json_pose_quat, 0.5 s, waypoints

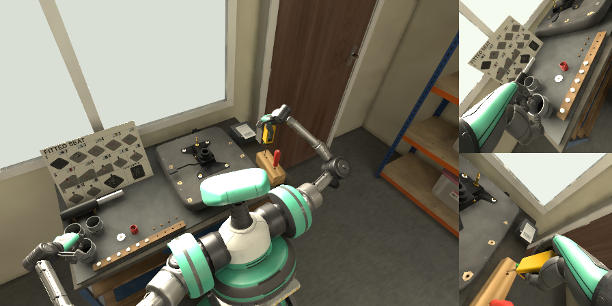R 499 -407 1007, -1 -14 -99, 99 -12 0, 36, tips 16 21 124, 20 72 125, 3 71 125, -13 70 121, -28 86 110. L 390 520 908, 0 1 -100, -87 49 0, 10, tips 17 -29 106, 18 -65 107, 6 -43 74, -10 -40 66, -21 -39 59. Base. Camera -294 310 1914, 60 -38 -71, -52 -86 2
{"right": {"position": [0.499, -0.407, 1.007], "rotation": [0.047, 0.745, 0.663, -0.051], "gripper": 0.036, "thumb": [0.016, 0.021, 0.124], "index": [0.020, 0.072, 0.125], "middle": [0.003, 0.071, 0.125], "ring": [-0.013, 0.070, 0.121], "little": [-0.028, 0.086, 0.110]}, "left": {"position": [0.390, 0.520, 0.908], "rotation": [0.004, -0.503, 0.864, 0.002], "gripper": 0.010, "thumb": [0.017, -0.029, 0.106], "index": [0.018, -0.065, 0.107], "middle": [0.006, -0.043, 0.074], "ring": [-0.010, -0.040, 0.066], "little": [-0.021, -0.039, 0.059]}, "base": [0.000, 0.000, 0.000]}

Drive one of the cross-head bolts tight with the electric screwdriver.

{"right": {"position": [0.534, -0.254, 1.037], "rotation": [0.048, 0.766, 0.639, -0.054], "gripper": 0.021, "thumb": [0.017, 0.062, 0.108], "index": [0.020, 0.048, 0.117], "middle": [0.004, 0.058, 0.121], "ring": [-0.013, 0.064, 0.120]}, "left": {"position": [0.390, 0.521, 0.907], "rotation": [0.003, -0.503, 0.865, 0.002], "index": [0.017, -0.065, 0.107], "middle": [0.006, -0.043, 0.073], "ring": [-0.010, -0.040, 0.065], "little": [-0.022, -0.039, 0.060]}}
